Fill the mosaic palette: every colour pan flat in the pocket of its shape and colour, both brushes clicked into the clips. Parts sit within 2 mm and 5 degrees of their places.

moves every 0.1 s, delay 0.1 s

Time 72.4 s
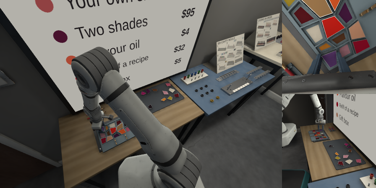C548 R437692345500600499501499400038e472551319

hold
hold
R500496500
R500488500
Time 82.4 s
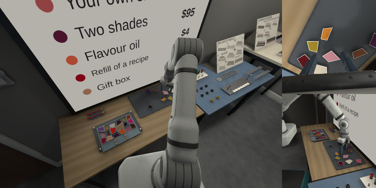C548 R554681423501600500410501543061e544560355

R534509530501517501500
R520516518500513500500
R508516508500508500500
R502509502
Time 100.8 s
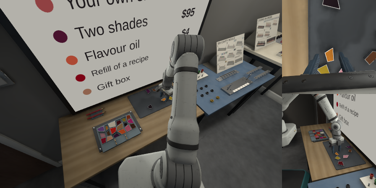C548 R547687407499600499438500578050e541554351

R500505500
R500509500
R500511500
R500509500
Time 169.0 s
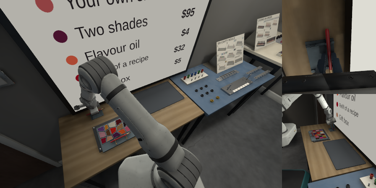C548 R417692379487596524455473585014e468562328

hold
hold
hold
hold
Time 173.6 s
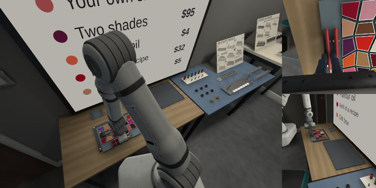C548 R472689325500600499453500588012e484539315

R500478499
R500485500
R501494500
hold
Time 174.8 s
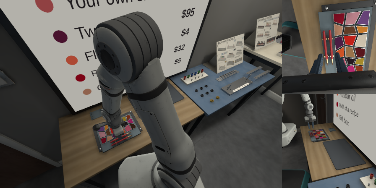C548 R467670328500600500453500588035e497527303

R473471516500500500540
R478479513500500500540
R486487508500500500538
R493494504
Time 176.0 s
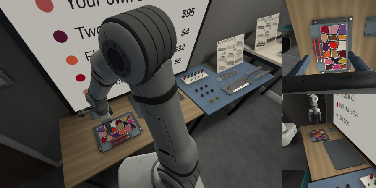C548 R454656335500600500453500588100e500524299

hold
hold
hold
hold
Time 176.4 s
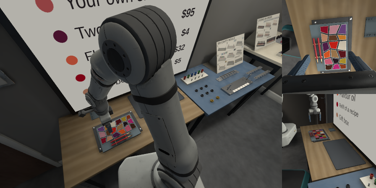C548 R454656335500600500453500588100e500524299

done
